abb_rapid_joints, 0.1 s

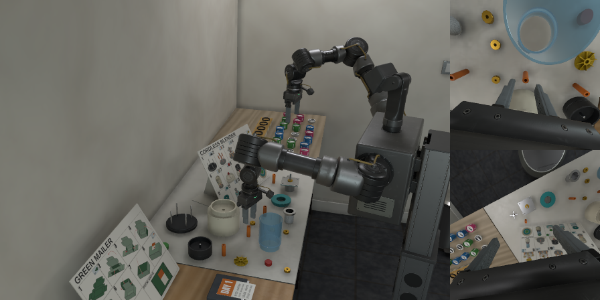R joints 141 32 -133 97 -74 40 144, 517 -326 382, 0 0 -100, 0 100 0, 110. L joints 101 14 -122 98 -60 7 161, 520 135 89, 0 0 -100, 19 98 0, 41. Torso joints 745. Base. Camera -88 1537 1092, 42 -81 -42, -89 -46 0
T_ROB_R: MoveAbsJ [141.5,31.9,-133.1,97.1,-74.5,40.1,144.2], vmax, fine, tool0;
T_ROB_R: g_MoveTo 110.0;
T_ROB_L: MoveAbsJ [101.2,13.9,-121.8,97.5,-60.1,7.1,161.3], vmax, fine, tool0;
T_ROB_L: g_MoveTo 40.6;
Set_torso [744.8];
Set_base [0.0,0.0,0.0];

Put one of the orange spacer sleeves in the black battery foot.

T_ROB_R: MoveAbsJ [141.5,31.9,-133.1,97.1,-74.5,40.1,144.1], vmax, fine, tool0;
T_ROB_L: MoveAbsJ [99.4,14.7,-119.2,97.1,-62.5,5.8,160.4], vmax, fine, tool0;
